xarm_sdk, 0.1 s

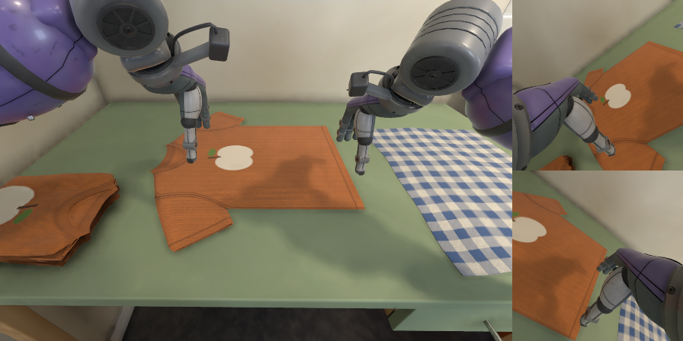R 585 -183 888, 0 0 -100, 100 -1 0, 92, tips 15 -6 125, 21 100 126, 4 103 125, -12 102 122. L 562 99 933, 0 0 -100, -100 0 0, 92, tips 15 6 125, 21 -100 126, 4 -103 125, -12 -102 122. Base. Head 0 39. Camera 219 0 1135, 78 0 -63, 0 -100 0
right.set_servo_cartesian([585.3, -182.9, 888.3, 179.9, 0.1, 89.5])
right.set_gripper_position(817)
right.move_thumb(15.2, -5.6, 124.7)
right.move_index(21.0, 100.3, 125.6)
right.move_middle(4.0, 102.9, 125.3)
right.move_ring(-12.4, 101.8, 121.7)
left.set_servo_cartesian([562.0, 99.1, 932.6, 180.0, 0.0, -90.0])
left.set_gripper_position(816)
left.move_thumb(15.3, 5.6, 124.8)
left.move_index(21.0, -100.3, 125.5)
left.move_middle(4.0, -102.8, 125.2)
left.move_ring(-12.4, -102.0, 121.6)
base.move(0.0, 0.0, 0.0)
head.move(-0.1, 39.0)

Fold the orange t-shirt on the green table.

right.set_servo_cartesian([586.4, -183.0, 881.9, 179.9, 0.1, 89.5])
right.set_gripper_position(756)
right.move_thumb(15.1, -2.0, 125.2)
right.move_index(21.0, 97.6, 126.0)
right.move_middle(4.0, 99.4, 125.3)
right.move_ring(-12.4, 97.6, 121.7)
left.set_servo_cartesian([570.2, 123.8, 919.1, 179.9, 0.0, -90.5])
left.set_gripper_position(748)
left.move_thumb(15.3, 0.6, 125.3)
left.move_index(21.0, -97.6, 126.0)
left.move_middle(4.0, -99.4, 125.2)
left.move_ring(-12.4, -97.3, 121.6)
base.move(0.1, -0.1, 0.0)
